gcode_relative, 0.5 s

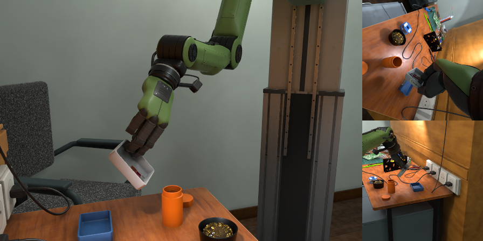R 599 -241 153, 24 -55 -80, 78 60 -18, 0, tips 16 39 124, 24 58 126, 6 51 125, -10 43 56. Camera 1073 99 323, -88 -44 -20, -45 90 0

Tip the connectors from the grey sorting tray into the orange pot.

G91 G1 X-2.8 Y8.0 Z9.4 A-11.0 B6.5 C15.7 S0.0
